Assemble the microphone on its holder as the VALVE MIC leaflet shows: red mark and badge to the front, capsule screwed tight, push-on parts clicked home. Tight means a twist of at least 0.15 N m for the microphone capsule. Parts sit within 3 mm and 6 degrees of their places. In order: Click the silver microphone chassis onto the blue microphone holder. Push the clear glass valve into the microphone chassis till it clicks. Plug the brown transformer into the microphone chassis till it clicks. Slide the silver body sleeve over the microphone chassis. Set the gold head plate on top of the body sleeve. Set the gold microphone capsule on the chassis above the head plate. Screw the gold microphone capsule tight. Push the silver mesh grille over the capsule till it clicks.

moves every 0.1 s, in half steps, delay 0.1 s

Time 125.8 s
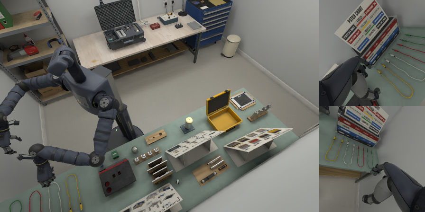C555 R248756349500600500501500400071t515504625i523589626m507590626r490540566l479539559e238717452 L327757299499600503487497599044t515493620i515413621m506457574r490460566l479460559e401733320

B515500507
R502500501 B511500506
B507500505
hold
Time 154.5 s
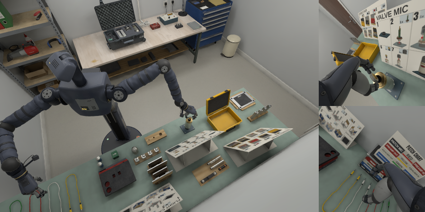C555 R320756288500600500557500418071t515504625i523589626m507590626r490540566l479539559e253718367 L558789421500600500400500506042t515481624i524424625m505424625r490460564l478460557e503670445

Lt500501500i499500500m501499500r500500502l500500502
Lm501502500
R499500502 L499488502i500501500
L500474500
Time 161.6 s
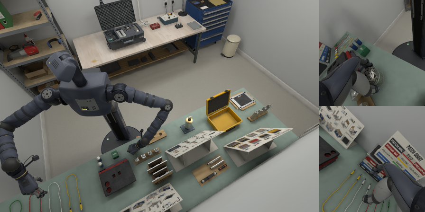C555 R320756288500600500558500418071t515504625i523589626m507590626r490540566l479539559e253718367 L440827367500600500599500515047t515485624i524422625m506422625r490460562l479460556e507732414

L504436502r500500497l500500498
L518426509500492500500
L543428522500482500500t504457485i498523494m500521493r500499497l500499498
L565438531500472500500t503459486l500499498
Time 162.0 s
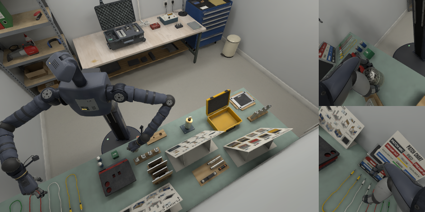C555 R320756288500600500558500418071t515504625i523589626m507590626r490540566l479539559e253718367 L445812369500600500598500522047t515485624i524422626m506422625r490459559l479459554e512717418

L577454538500468500500t503460487i497522495m500520494l500499498
L582464538502466501500i497521495r499499499l500499498
L582468536500466500500t504461488i497520496m499519494
L582468536500466500500r499499499e487428557
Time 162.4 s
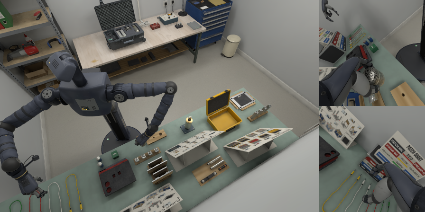C555 R320756288500600500558500418071t515504625i523589626m507590626r490540566l479539559e253718367 L462803377500600500589500546047t515485624i525423625m506422625r490458557l478458551e512692425

L584466539500464500500t504462489r500499499
L585464541499464502500
L587466542500464500500
L585466539500464500500
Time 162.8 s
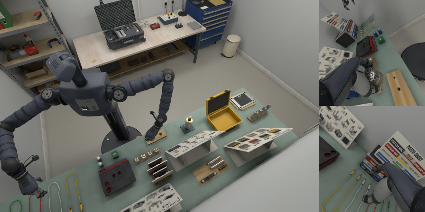C555 R320756288500600500558500418071t515504625i523589626m507590626r490540566l479539559e253718367 L481795386500600499573500569047t515485624i524422625m506422625r490457556l478458551e507681442

L585466539502464501500
L584464539500464500500
L585464541500464500500e466478555
L585464541500464500500e469484548
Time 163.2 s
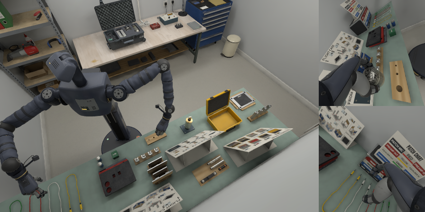C555 R320756288500600500558500418071t515504625i523589626m507590626r490540566l479539559e253718367 L500788395500600499551501586047t515485624i524422625m506422625r490457556l478458551e500675456

L585464539500464500500
L585466539500464500500
L586466538501464498500
L586464538503464499500
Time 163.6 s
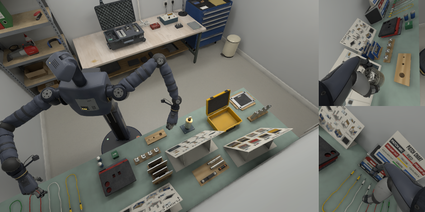C555 R320756288500600500558500418071t515504625i523589626m507590626r490540566l479539559e253717367 L519780404500600499525501597047t515485624i524422625m506422625r490457556l478458551e494671463

L585464539502464501500
L587464540500464500500
L587466540498464499500e492498508
L585474541500464500500e498504506
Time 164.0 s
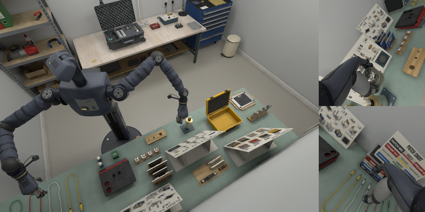C555 R320756288500600500558500418071t515504625i523589626m507590626r490540566l479539559e253718367 L538772413499600499498501600047t515485624i524422625m506422625r490457556l478458551e492669464

L583492541501464498500
L576508536501468498500
L560518527500476500500
L539520516500484500500
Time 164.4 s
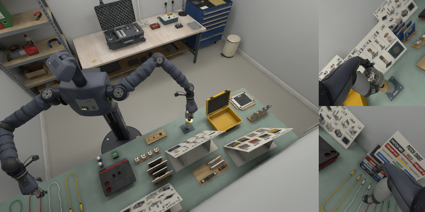C555 R320756288500600500558500418071t515504625i523589626m507590626r490540566l479539559e253718367 L553772420500600499476501597047t515485624i524422625m506422625r490457556l478458551e494672463

L517512507501492498500
hold
Lt503462489m500518495
hold
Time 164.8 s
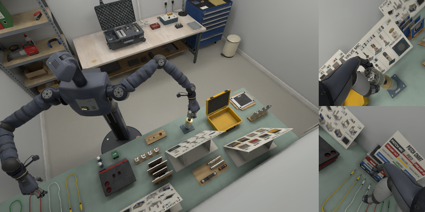C555 R320756288500600500558500418071t515504625i523589626m507590626r490540566l479539559e253718367 L557774421500600499471501596047t515485624i524422625m506422625r490457556l478458551e496675463

L500500500
hold
hold
hold
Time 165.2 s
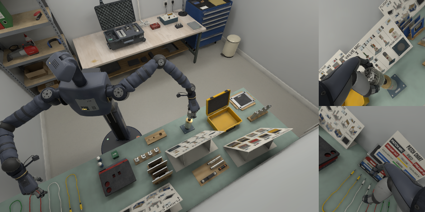C555 R320756288500600500558500418071t515504625i523589626m507590626r490540566l479539559e253718367 L557774421500600499471501596047t515485624i524422626m506422625r490457556l478458551e496675463

L501518498499500502500
L501538498501500503500
L503550499
L502552501
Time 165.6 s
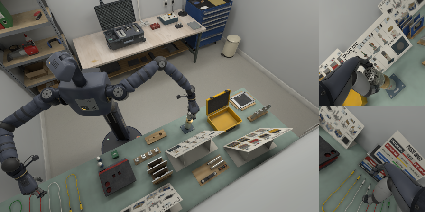C555 R320756288500600500558500418071t515504625i523589626m507590626r490540566l479539559e253718367 L557781421499600500471500596047t515485624i524422626m506422625r490457556l478458551e499680461

L500548500
L500538500
L498524499
L498514499500500500500
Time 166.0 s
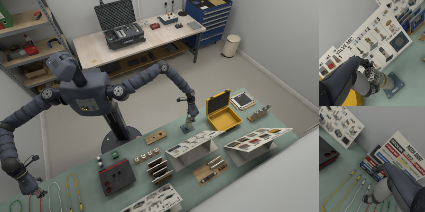C555 R320756288500600500558500418071t515504625i523589626m507590626r490540566l479539559e253718367 L557790421499600500471500596047t515485624i524422626m506422625r490457556l478458551e501686461

hold
hold
hold
L500508500
L500518500
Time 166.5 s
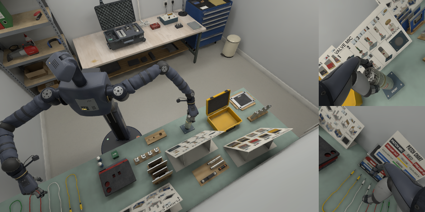C555 R320756288500600500558500418071t515504625i523589626m507590626r490540566l479539559e253718367 L557791421499600499471500596047t515485624i524422625m506422625r490457556l478458551e501687461

L500524500
L502530501t503462488i497521495m501519495
L502530501t504460488m500520494
Lt504459486i497522495m499521493
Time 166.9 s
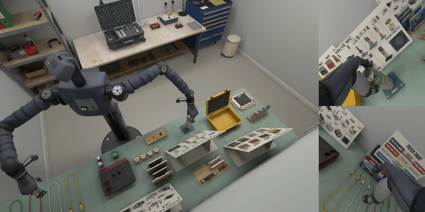C555 R319757288501600500558499418071t515504625i523589626m507590626r490540566l479539559e253717367 L557791421500600499470501596047t515485624i524423625m507422625r490457556l478458551e502688461

Lt504456485i497522495m499521493
Lt505456485
L502524501i498522495m500521494
L502516501
L502508501
L502500501
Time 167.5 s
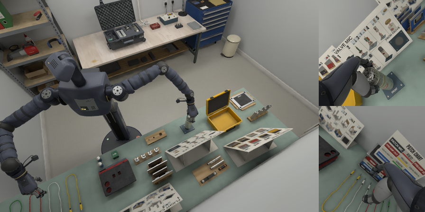C555 R319757288500600500558500418071t515504625i523589626m507590626r490540566l479539559e253718367 L557791421499600499471501596047t515485624i525423625m506423625r490457556l478458551e501687461

L502492501
L502492501
Lt503458486i497521495m500520493
L499492502t503459487i497520496m500519494
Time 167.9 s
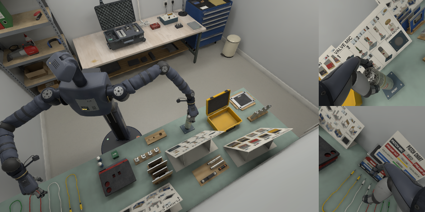C555 R320756288500600500558500418071t515504625i523589626m507590626r490540566l479539559e253718367 L557791421499600500471500596047t515486624i525423625m506423625r490457556l478458551e501687461

Lt503460488i497519496m500518494
L499494502500500500500t502470493i498515497m500514496
Lt500489499i499505499m500505499
Lt500501500i500499500m500499500
L499494502t500502500i500498500m500498500
Lt500503500i500497500m500497500
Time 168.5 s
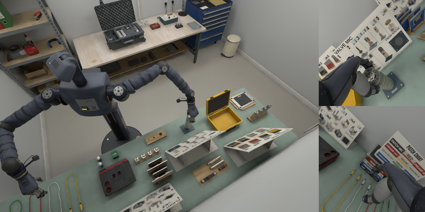C555 R320756288500600500558500418071t515504625i523589626m507590626r490540566l479539559e253718367 L557790421499600499471500596052t515488624i525421625m506421625r490457556l478458551e501686461

Lt500504500i500497500m500496500
Lt500510500i499488500m500489500r500500503l500502503
Lt500508500r500501504l500501503
Lt500505500i499494500m500494500r500502507l501502506
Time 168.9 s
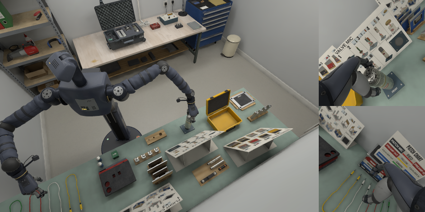C555 R320756288500600500558500418071t515504625i523589626m507590626r490540566l479539559e253718367 L557790421499600499471500596070t515496625i524410626m506412625r490458558l478459553e501686461

Lm500499500r500501504l501501503
L500498500t500499500i500502500r500500504l500500502
L500484500r500500502l500500502
L500466500r500500502
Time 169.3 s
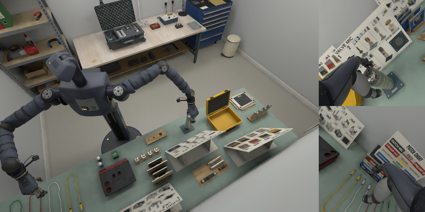C555 R320756288500600500558500418071t515504625i523589626m507590626r490540566l479539559e253718367 L557789421499600500471500596071t515496625i524411625m506410625r490459563l478460557e501685461

L500444500r500500502
L499430502r500500502l500500501e479454509
L497424512r500501501l500500501
L499426528r500501501
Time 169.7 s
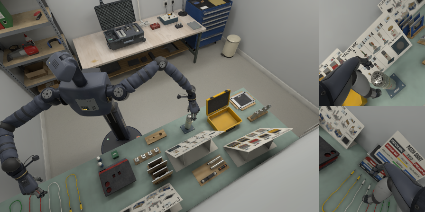C555 R320756288500600500558500418071t515504625i523589626m507590626r490540566l479539559e253718367 L557775422499600500471500596071t515496625i524411625m506410625r490459566l478460558e496675462

L500438552
L500452574l501501501
L502460585
L501464582
